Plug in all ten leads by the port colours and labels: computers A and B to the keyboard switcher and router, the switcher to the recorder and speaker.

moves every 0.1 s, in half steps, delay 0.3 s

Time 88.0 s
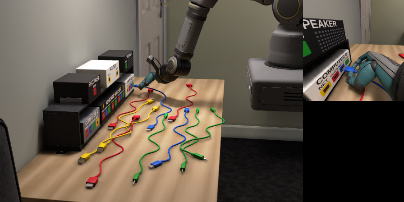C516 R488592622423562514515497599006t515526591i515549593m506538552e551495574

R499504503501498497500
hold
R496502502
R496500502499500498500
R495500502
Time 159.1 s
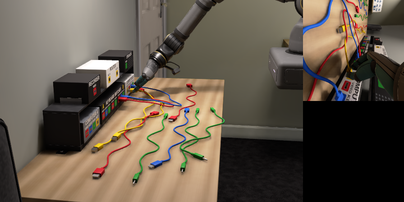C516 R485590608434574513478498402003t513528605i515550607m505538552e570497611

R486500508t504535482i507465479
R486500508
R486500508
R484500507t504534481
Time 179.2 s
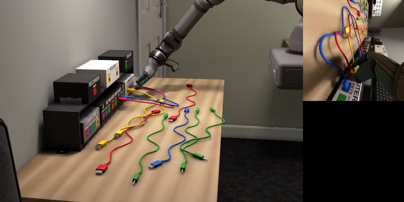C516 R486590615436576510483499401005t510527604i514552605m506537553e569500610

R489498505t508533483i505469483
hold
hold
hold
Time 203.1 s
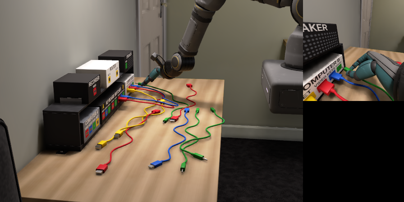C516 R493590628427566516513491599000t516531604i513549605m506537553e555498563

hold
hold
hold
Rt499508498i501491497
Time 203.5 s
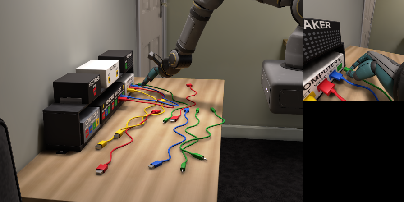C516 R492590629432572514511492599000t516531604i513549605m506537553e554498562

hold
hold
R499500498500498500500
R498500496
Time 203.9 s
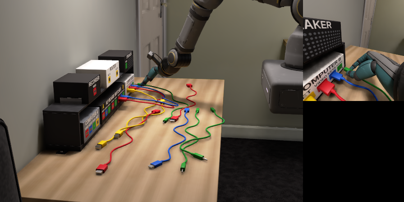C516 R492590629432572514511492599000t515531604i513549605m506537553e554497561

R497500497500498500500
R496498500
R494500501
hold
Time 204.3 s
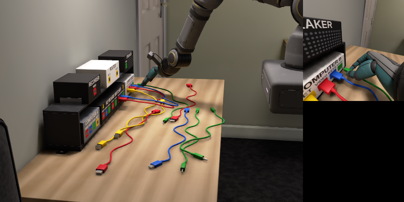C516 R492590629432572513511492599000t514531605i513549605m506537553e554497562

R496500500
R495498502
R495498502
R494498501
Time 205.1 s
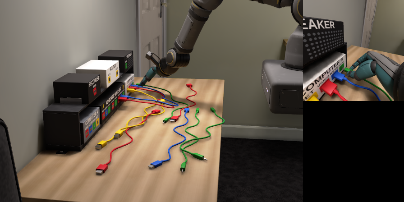C516 R490590629432573513510492599000t513531605i513549605m506537553e554498561

Rt503517493i503484493
R498500501t503518492i504482492
R504500498t503518493
R510500498
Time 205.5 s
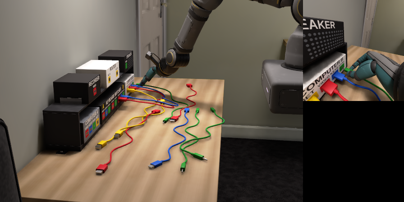C516 R490590629432573513510492599000t513532604i513549605m506537553e553498561

R515498495t502515494i503485494
R518498496t501509497i502490497
Rt500508498i501492498
R503500501i501491497
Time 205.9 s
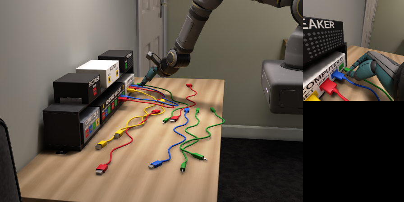C516 R491590628432572513510492599000t514532604i513548605m506537553e554498561

R496500502
R492500501t501508497
hold
hold
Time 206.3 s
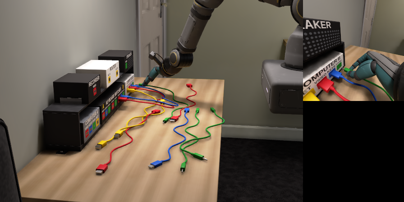C516 R493590628432572513510492599000t514531605i513549605m506537553e555496562

hold
hold
hold
R500498504
R499498507
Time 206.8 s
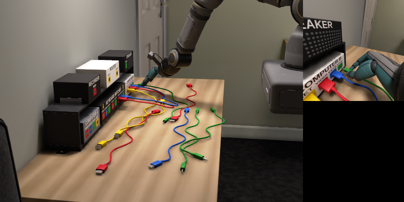C516 R492590628432572513510492599000t514531605i513548605m506537553e554497562

R497498508
R495500504
R495500502
R494500501
hold
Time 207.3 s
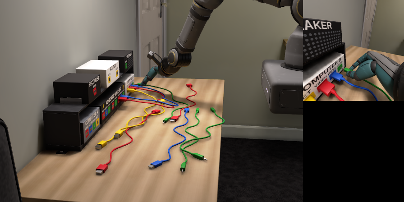C516 R492590629432572513510492599000t514531605i513548605m506537553e554497562

R496500500
R494500501
hold
R496498502
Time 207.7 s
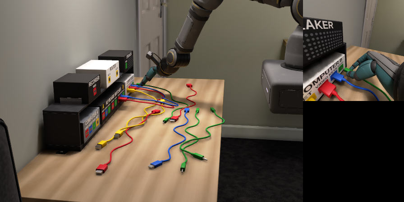C516 R491590629432573513510492599000t514531605i513548605m506537553e554498562

hold
hold
hold
R496500500t502511497i502491497
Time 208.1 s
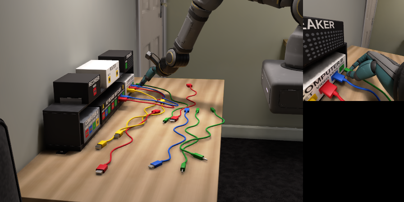C516 R490590629432573513510492599000t514531605i513548605m506537553e554499562

R494500501t502516494i502486494
R492500501
R491498500t503519492i504482492
R488500499t504522490i504479490
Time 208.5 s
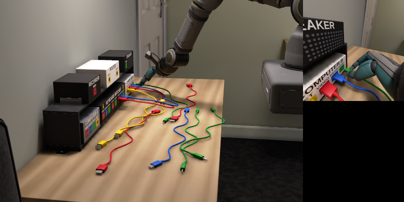C516 R490590630432573513510492599000t514531605i514548605m506537553e554499562

R488500497t505525488i505476488
R488500497t505527486i506473485
R485500496t505530484i506470483
R485502496t505531482i507469481
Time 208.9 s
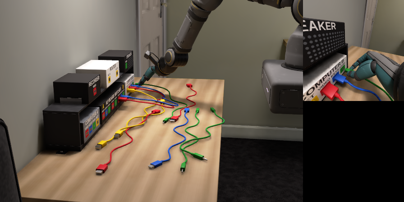C516 R489590630432573513510492599000t513532604i513548605m506537553e553499561

R485502496t505531483
R483502497
R483502497500498500500
R481502497
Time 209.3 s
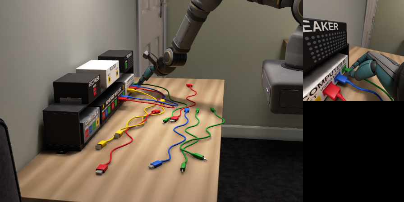C516 R488590629432573513511492599000t514533604i513548605m506537553e553499561

R479502498
hold
Rt505531482
hold
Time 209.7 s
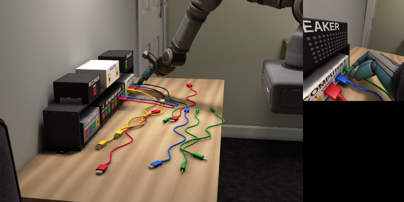C516 R488590630433573513511492599000t513533604i513548605m506537553e552500560

hold
hold
R482502495
hold
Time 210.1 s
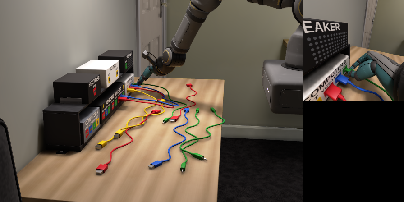C516 R488590630433573513511492599000t512533604i513549605m506537553e552500560

R480502496
hold
hold
hold
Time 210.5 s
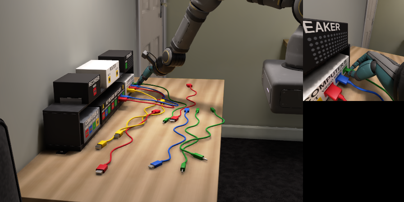C516 R487589630433573513511492599000t511533604i513549605m506537553e552500560

hold
R480504496
R480506494
R481504491
R480504489
R480500489
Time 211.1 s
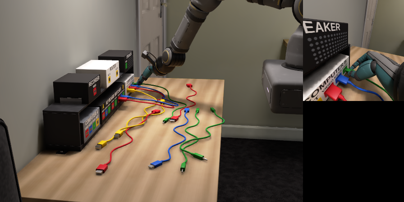C516 R487589630433573513511492599000t511533604i513549605m506537553e552500560

R479500492
R480500496
R481500497
R481502497
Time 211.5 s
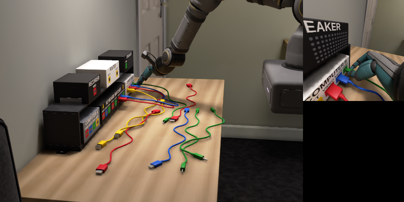C516 R487590629433573514511492599000t511534603i513549605m506537553e552500559

R481504497
R480504496
R480504494
hold
hold
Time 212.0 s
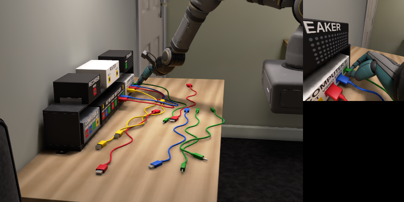C516 R487589629433573513511492599000t511534603i513549605m506537553e552500560

hold
R480504494
R480506494
R479506492
R478504490
R478502490
R478500490
R480500494
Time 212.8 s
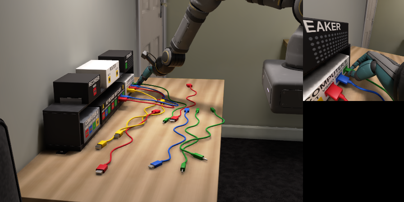C516 R487590629433573514511492599000t511534603i513549605m506537553e552500560

R479500496
R479502496
R479504496
R480504494
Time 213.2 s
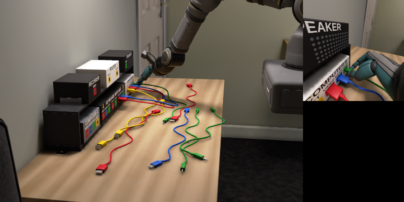C516 R487589629433573514511492599000t511534603i513550605m506537553e552500559

R479504492
hold
hold
hold
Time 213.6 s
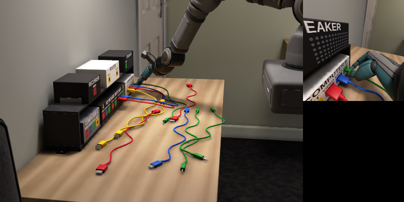C516 R487590629433573514511492599000t511534603i513549605m506537553e552500560

R485502496t503516493i503483493
R493500499t499500500i500499500
Rt500499500i500501500
Rt500498500i500501500
R496502500t501498500i500501500
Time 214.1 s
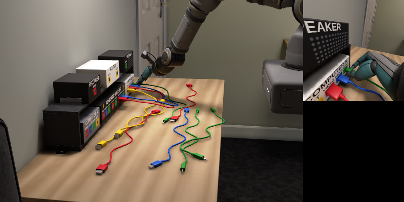C516 R487589629433573513511492599000t511534603i513550605m506537553e552500559

hold
Rt501498500i500500499
hold
Rt501498500
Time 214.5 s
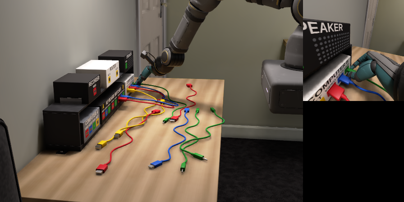C516 R486589629432573513510492599001t510532603i513553606m506537553e552500560

hold
hold
R504500500496504502500
R510500502492510506500
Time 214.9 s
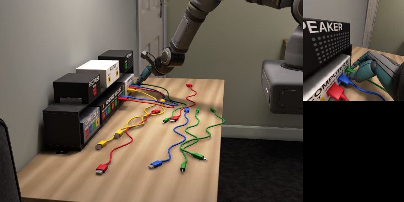C516 R486590629432573513510492599002t511531603i513553605m506537553e552500560

R515500504489512509500
R515502504489512509500t500498500m500500502
R511504504t500498501i500498501m500499504
R505504502497504503500m500499504
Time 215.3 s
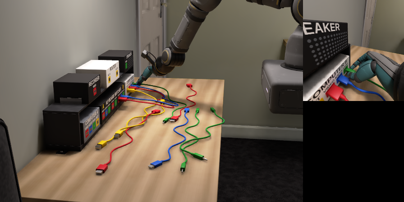C516 R487590629431572513513495599003t511530603i513553605m506537553e552500560

R501504502
R500502500m500500502
Rt501500500i500500499m500500502
Rt502502500i501496499m500500505
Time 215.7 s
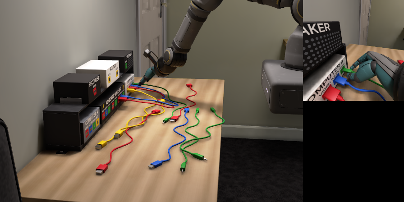C516 R489590630429570513518500598004t511528604i513552606m506536556e554499562

Rt502505500i501494500
Ri500496500
Rt501501500i500499500
Rt501507498i501494497m500500499
Rt501513495i502487495m500500497
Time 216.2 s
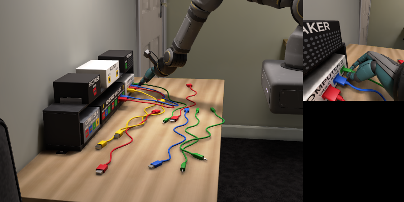C516 R489590630429569513518500598002t512529604i513549605m506536561e554499562

Rt502517493i503484493
Rm500500497
Rt502517494i503484493m500500497
hold
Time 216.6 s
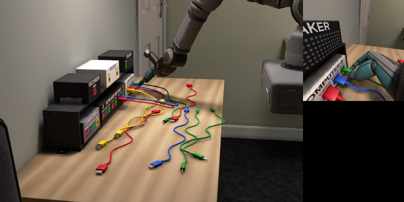C516 R489590630429569513518500598000t512529605i513548605m506536562e554499562

Rm500500497
hold
hold
R497500497t503525488i504476487m500500498
R494500496t505531483i506470482
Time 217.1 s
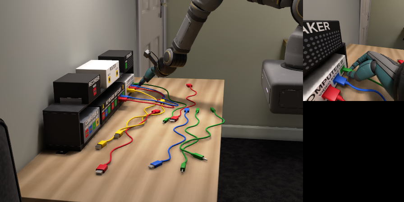C516 R489591630429569513518500598000t512531604i514548605m506537557e554499562

R491500495i506470481m500501498
R489500494t505531483i506469481
R487500495
R486500498
R484500498
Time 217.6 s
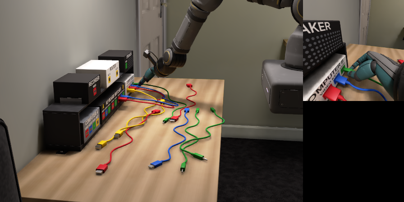C516 R489591630429569513518500598000t512532604i514548605m506537554e553500562

R484500498
R483500497
hold
hold
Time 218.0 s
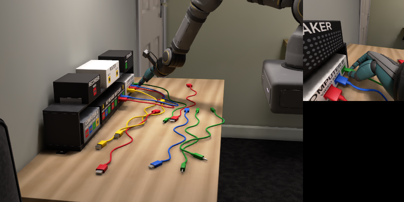C516 R488590630429569514519500598000t510532604i513548605m506538553e553500561

Rt508530483
R485502496
R484502494
R483500492
R483498492
R482496495
R483496497t508529484
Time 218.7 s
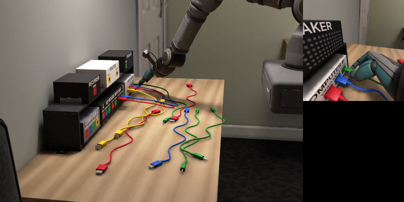C516 R488591630429570514519500598000t510533603i513548605m506538553e553500561

R482496499
R482500499
Rt507530483
R483502497
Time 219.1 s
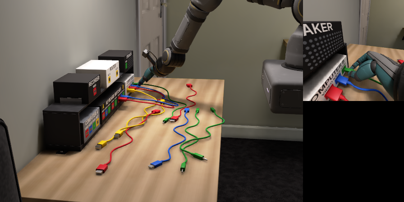C516 R488590630430570514519500598000t510533603i513548605m506538553e552500561

hold
R482502495
hold
hold
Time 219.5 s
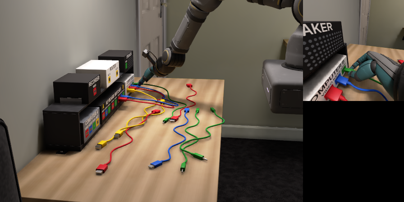C516 R488590630430570514519500598000t510533603i513548605m506538553e552500561

R481500493
R481502491
hold
hold
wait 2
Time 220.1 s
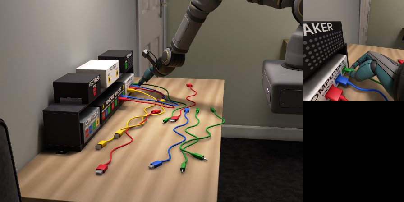C516 R488590630429570514519499598000t510533603i513548605m506538553e552500560

hold
R480500494
R479500492
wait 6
R479502492
hold
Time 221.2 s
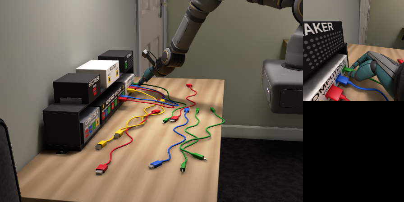C516 R488590629430570514519500598000t510533603i513549605m506538553e552500560

R478500490
R478496490
R479494492
R478494495
R479496496
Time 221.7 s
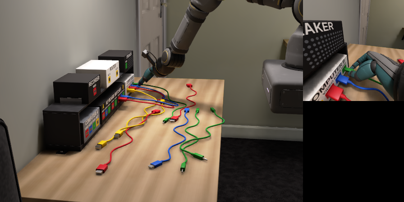C516 R488590629430570514519500598000t510533603i513549605m506538553e552500560

R479498498
R479500498
R479500496
R479500492
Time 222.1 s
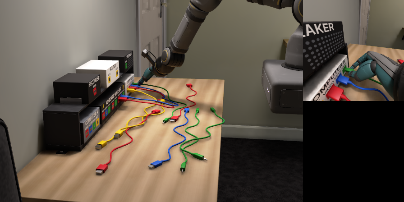C516 R488590629430570514519500598000t509534603i513549605m506538553e552500560

hold
hold
hold
hold
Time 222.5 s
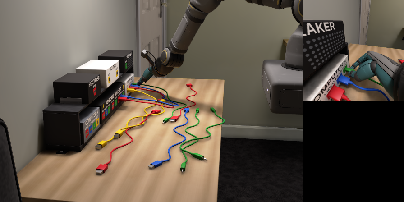C516 R487590629430570514519500598000t510534603i513549605m506538553e552501560

R481496493
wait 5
R488498497t503516494i503482493
R493498499t500499500i500499500
R496498500i500501500
Rt500499500i500501500
Rt501498500i500501500
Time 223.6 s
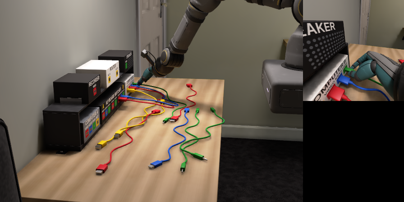C516 R487590629430570514519500598000t510533603i513550606m506538553e552500560

Ri500501499
Rt501498500
Rt500498500
Rt500497500
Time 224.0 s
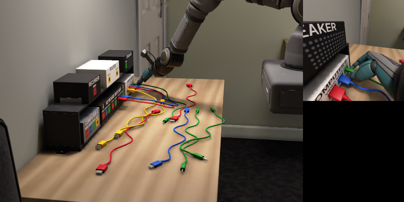C516 R486590629429569513518500598001t510531603i513553606m506538553e552500561

hold
R504494498
R510486498t500493500i500502500m500500502
R520472495t501492501
R532460492500498500500t502495501i500501500m500499506
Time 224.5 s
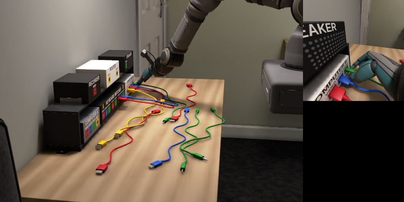C516 R486590629429569513518500598002t510530603i513553605m506538553e552500561

R541448479504490498500m500499503
R545448464508478499500t501500501
R539460451513466499500m499500502
R530478445513460501500
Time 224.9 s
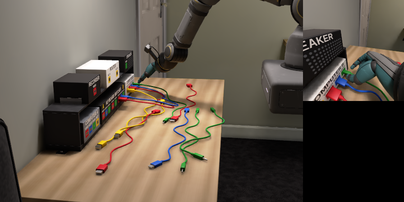C516 R490586629429569513518500598010t511524603i513555605m506537556e554495561

R522490442513456501500m500500502
R517498442512456501500m500500502
R516500442512454501500m500500502
R516502442510454502500m500500502
